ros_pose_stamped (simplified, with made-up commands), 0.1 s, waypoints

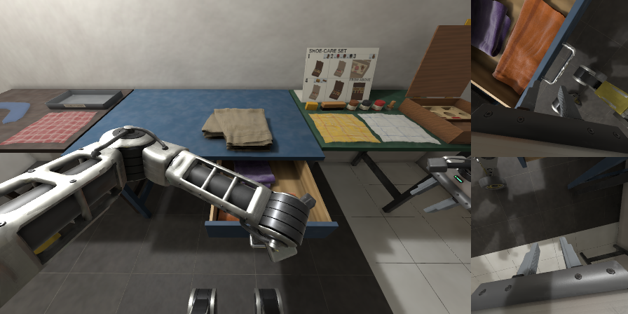R 338 -512 862, 9 0 -100, 100 0 9, 40. L 272 -79 816, 25 -4 -97, -92 -31 -23, 37. Base. Head 0 45. Camera 121 0 1245, 71 0 -71, 0 -100 0
right_pose: {position: {x: 0.3379, y: -0.5117, z: 0.8622}, orientation: {x: 0.707, y: 0.706, z: 0.029, w: 0.031}}
right_gripper: {position: 0.0397}
left_pose: {position: {x: 0.2723, y: -0.0790, z: 0.8161}, orientation: {x: -0.801, y: 0.585, z: -0.114, w: 0.058}}
left_gripper: {position: 0.0367}
base: {forward: 0.0000, left: 0.0000, turn_left: 0.000}
head: {pan: 0.000, tilt: 0.787}

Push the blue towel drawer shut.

right_pose: {position: {x: 0.3379, y: -0.5108, z: 0.8623}, orientation: {x: 0.707, y: 0.706, z: 0.030, w: 0.031}}
left_pose: {position: {x: 0.2437, y: -0.1067, z: 0.7902}, orientation: {x: -0.712, y: 0.684, z: -0.119, w: 0.107}}
base: {forward: 0.0000, left: 0.0000, turn_left: -0.001}
head: {pan: 0.010, tilt: 0.770}
